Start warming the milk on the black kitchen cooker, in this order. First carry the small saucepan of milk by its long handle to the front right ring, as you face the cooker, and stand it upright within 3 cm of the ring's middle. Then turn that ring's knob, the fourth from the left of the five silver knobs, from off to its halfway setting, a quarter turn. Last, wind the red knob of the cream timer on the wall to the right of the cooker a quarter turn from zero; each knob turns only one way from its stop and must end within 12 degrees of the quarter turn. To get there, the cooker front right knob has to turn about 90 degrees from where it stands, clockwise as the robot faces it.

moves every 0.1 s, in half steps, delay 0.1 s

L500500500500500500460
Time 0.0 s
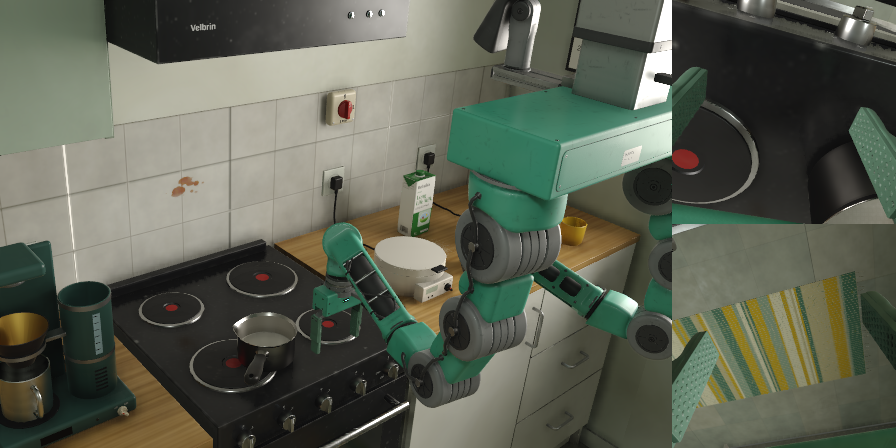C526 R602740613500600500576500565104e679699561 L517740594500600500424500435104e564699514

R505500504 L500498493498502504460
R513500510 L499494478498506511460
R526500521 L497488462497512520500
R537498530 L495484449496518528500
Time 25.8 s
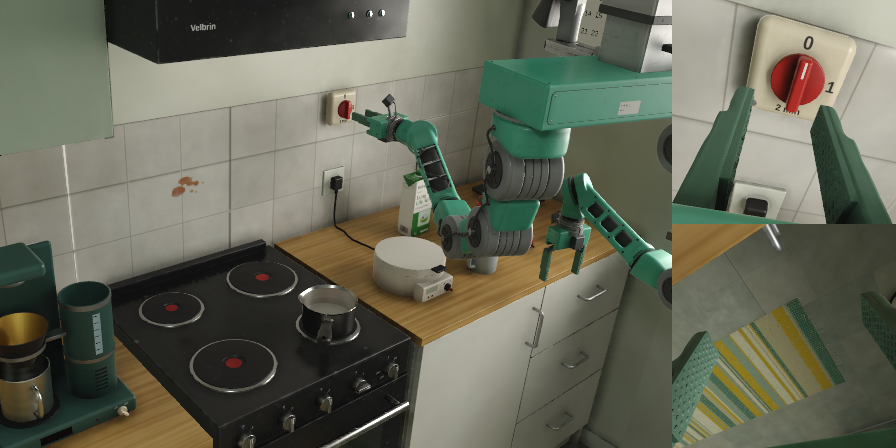C526 R671740687500600500590500544104e714698605 L527654754434500575575500566041e588681618

hold
L500498500
hold
hold
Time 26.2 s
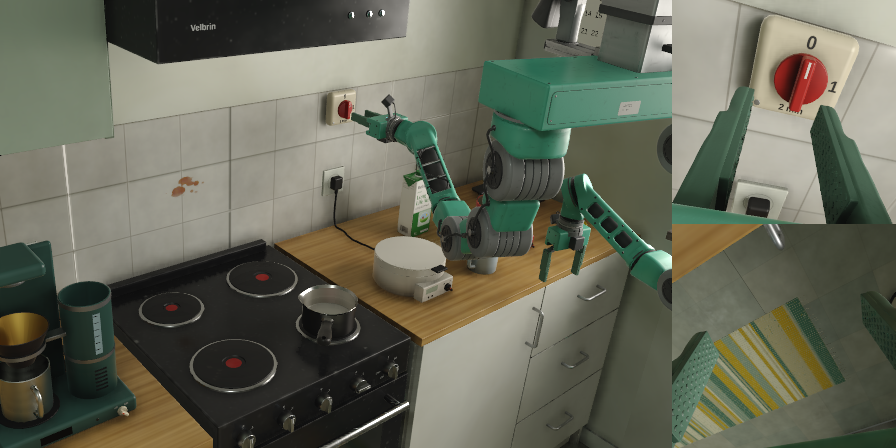C526 R671740687500600500590500544104e714698605 L526654754434500575575500566041e588681618

hold
L498500509500500500487
L495502519
L488504537
L481504549
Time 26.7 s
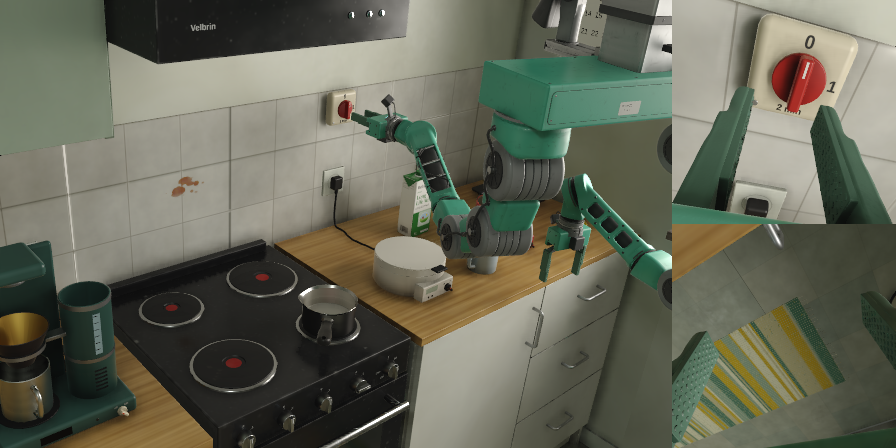C526 R671740687500600500590500544104e714698605 L526654755434500575575500566041e588680619

L479504552
L479504545
L480504538
L479504532
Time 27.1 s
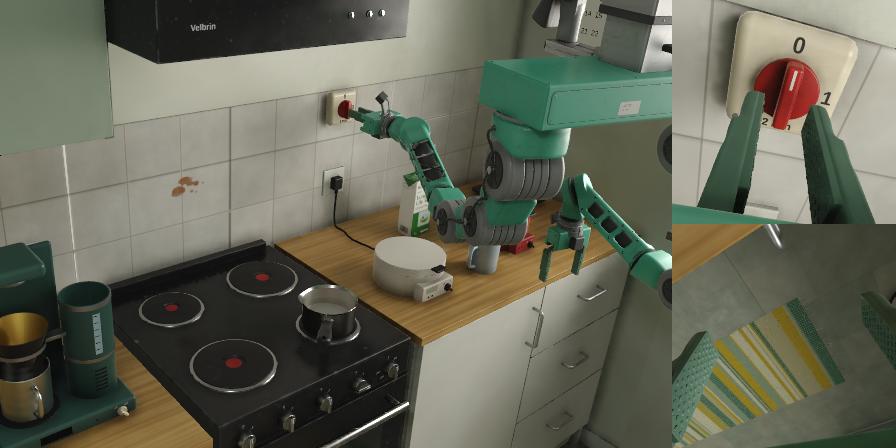C526 R671740687500600500590500544104e714698605 L522655765434500575575500566028e585674627

L482500526
L487500520
L491500511
hold
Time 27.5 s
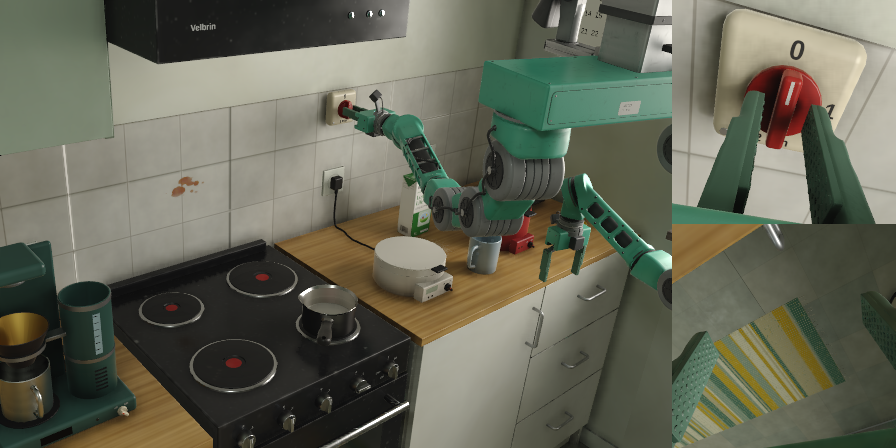C526 R671740687500600500590500544104e714698605 L519655770434500575575500566028e583669632

hold
L500500500500500500472
hold
hold
hold
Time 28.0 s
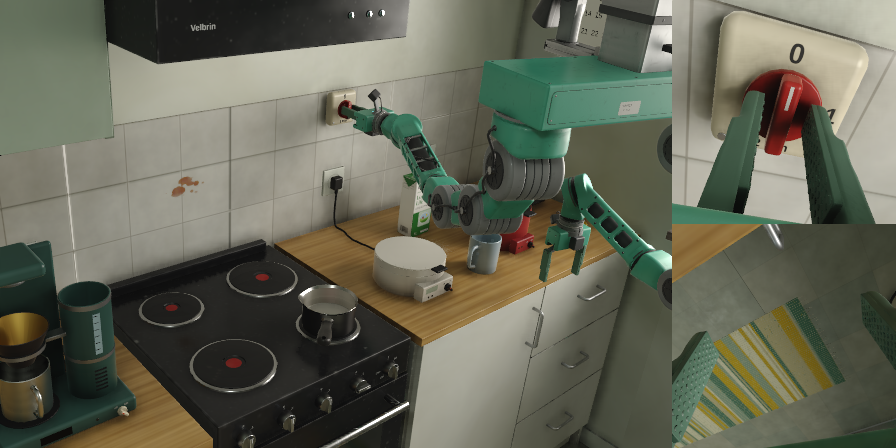C526 R671740687500600500590500544104e714698605 L518655771434500575575500566028e583669632

hold
hold
hold
hold
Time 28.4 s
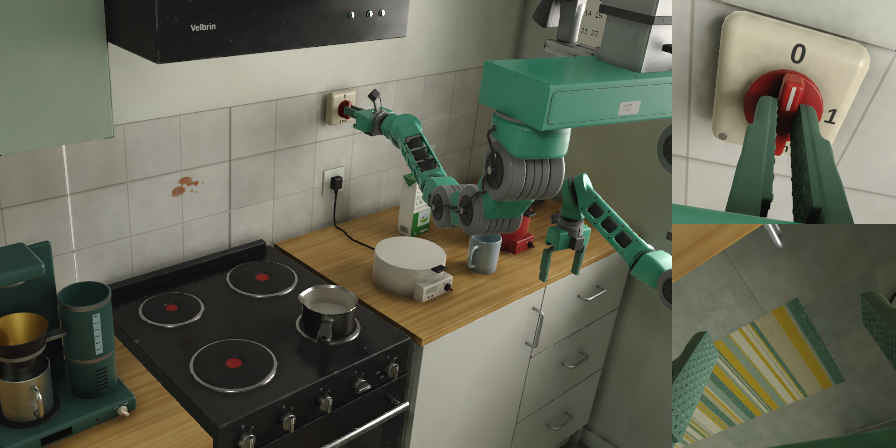C526 R671740687500600500590500544104e714698605 L518655771434500575575500566012e583669632

hold
hold
hold
hold
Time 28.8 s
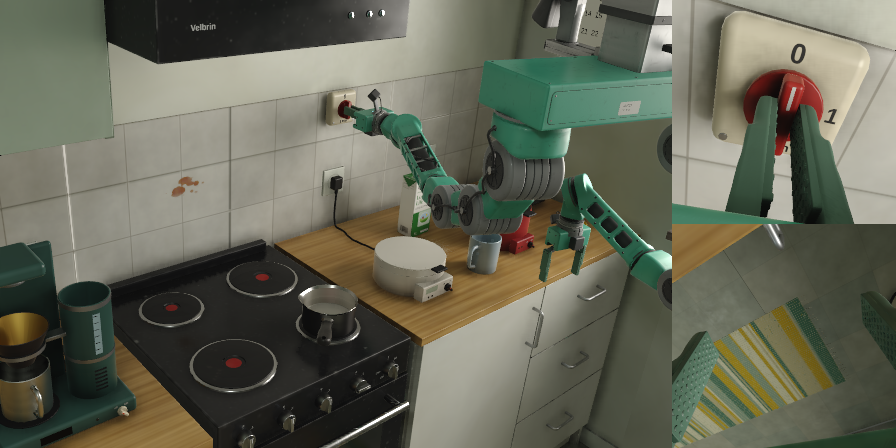C526 R671740687500600500590500544104e714698605 L518655771434500575575500566012e583669632

hold
hold
L502500501480500522500
L502500501460500547500
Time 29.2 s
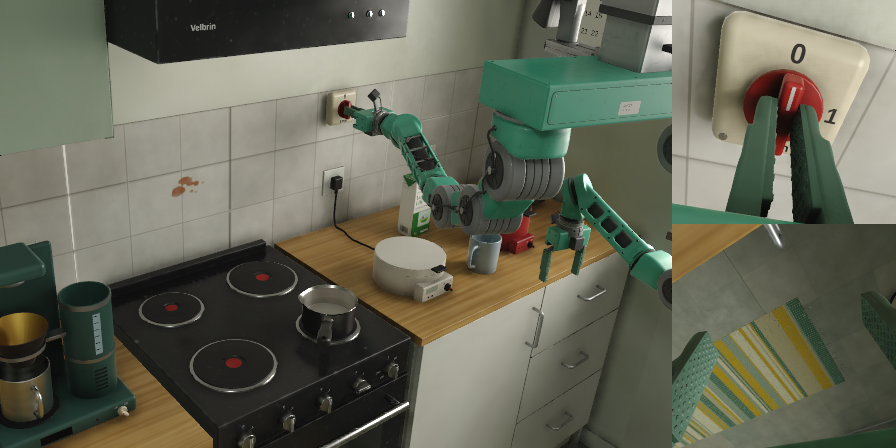C526 R671740687500600500590500544104e714698605 L518655771434500575575506566012e583668632

L502500501438500571500
L503500500428500583500
L501500498420500590500
L501500498420500590500
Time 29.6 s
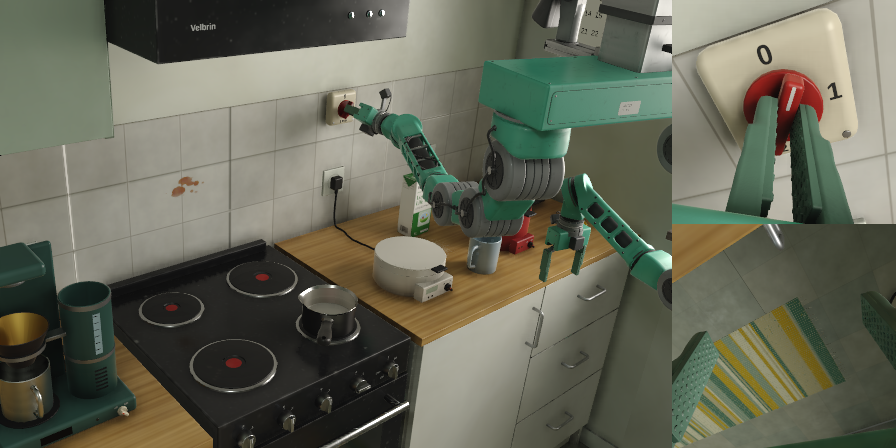C526 R671740687500600500590500544104e714698605 L518655771435500576554569547012e583666632

L500500500419500591500
L500500500423500590500
L500498497434500576500
L500498497448500558514
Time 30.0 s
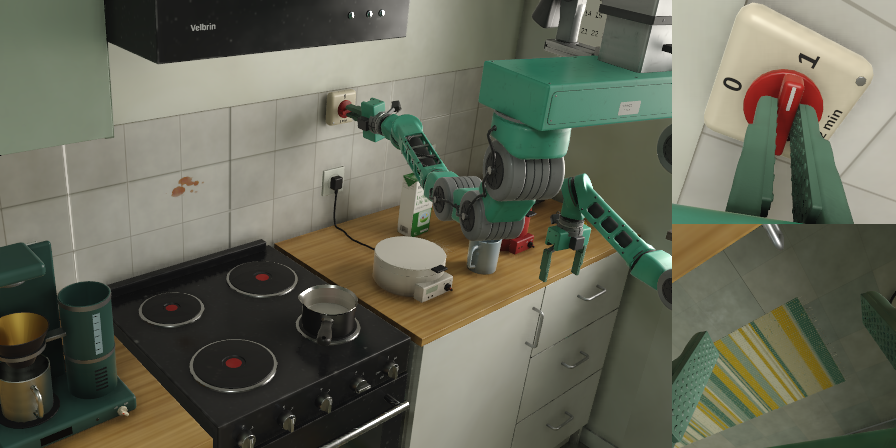C526 R671740687500600500590500544104e714698605 L518656771435500576501600501012e583663632

L500496497472500532500
L498496499490500510500
L500496497503500497500
hold
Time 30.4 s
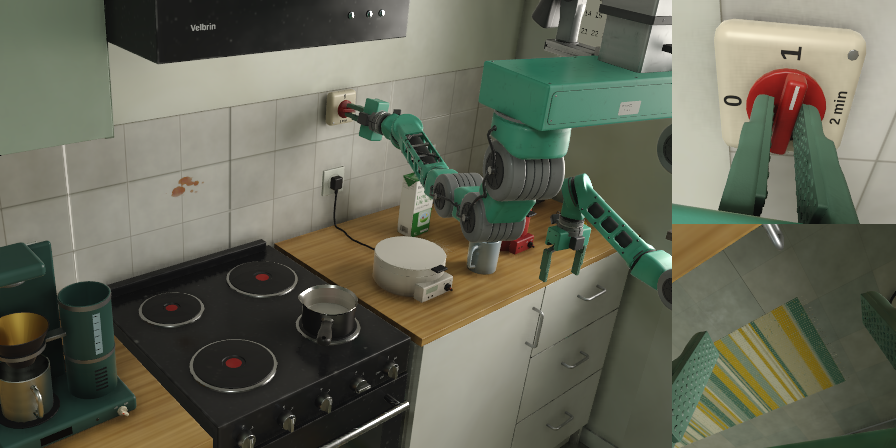C526 R671740687500600500590500544104e714698605 L518655771435500576488599490024e583661632

L500504500504500495500
L499500502504500495500
hold
hold
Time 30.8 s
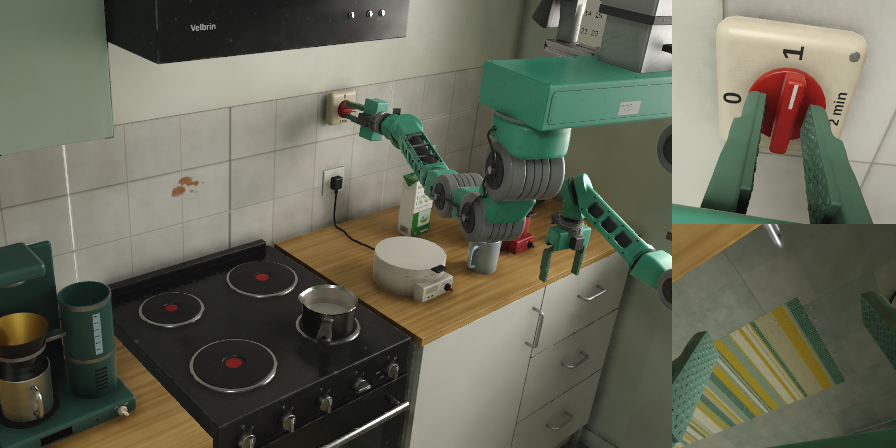C526 R671740687500600500590500544104e714698605 L518655771435500576491599492026e583661632

hold
hold
L508500491500500500529
L518500481
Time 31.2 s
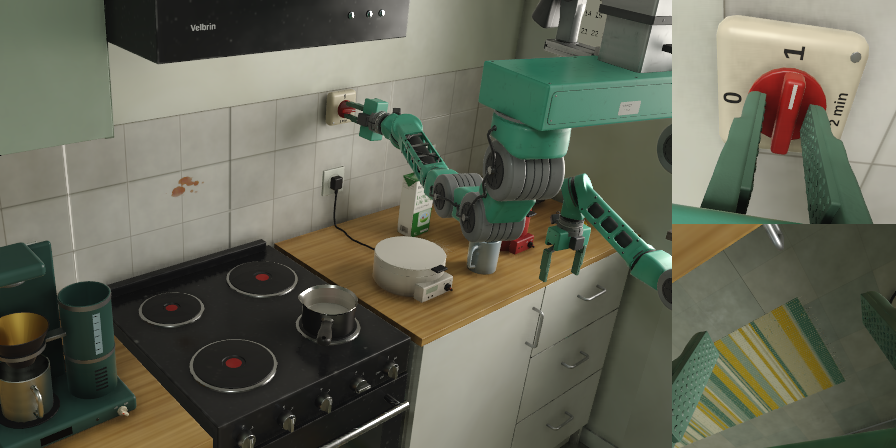C526 R671740687500600500590500544104e714698605 L518655771435500576491599492026e583661632

L533500462
L546502449
L552500442
L552500442
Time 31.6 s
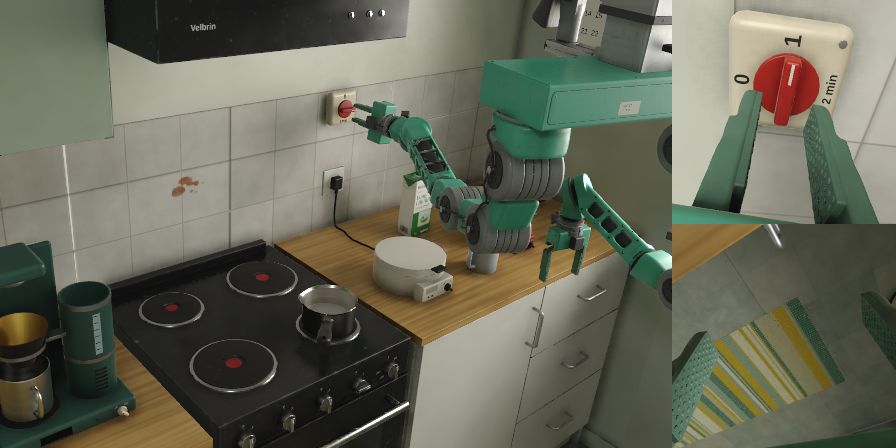C526 R671740687500600500590500544104e714698605 L526655762435500576491599492038e587668622

L539498454
L525500469
hold
L504500495
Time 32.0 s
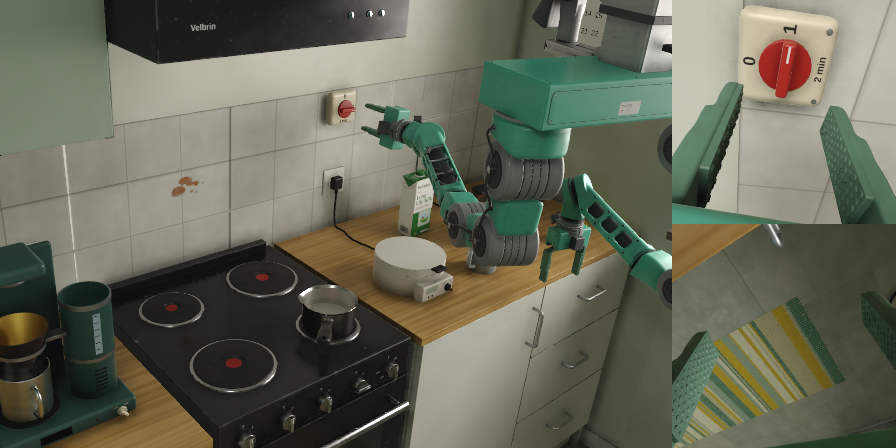C526 R671740687500600500590500544104e714698605 L532655755435500576491599492055e590672616

hold
hold
hold
hold
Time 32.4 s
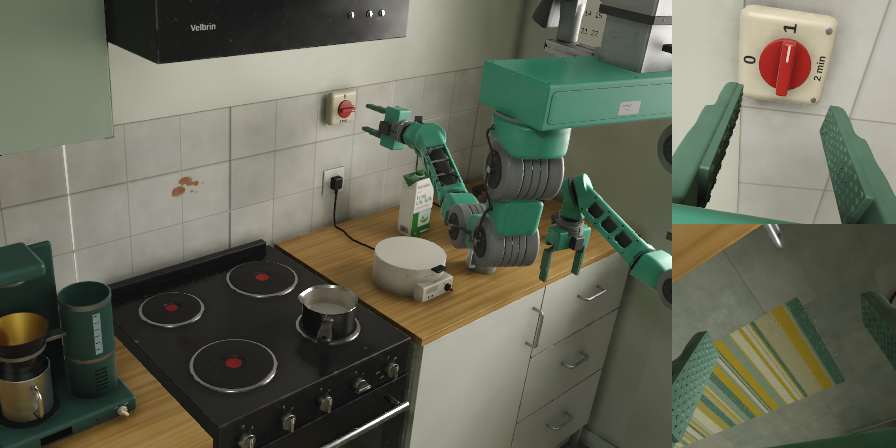C526 R671740687500600500590500544104e714698605 L532655755435500576491599492055e590672615

hold
hold
hold
hold
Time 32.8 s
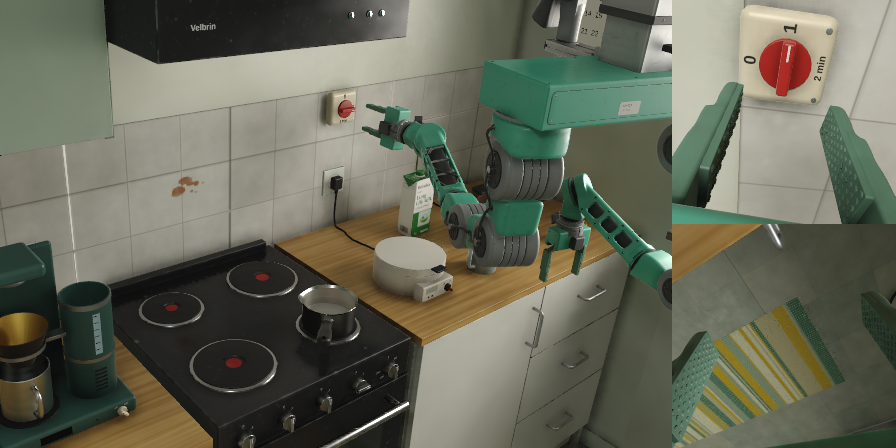C526 R671740687500600500590500544104e714698605 L532655755435500576491599492055e590672615

done
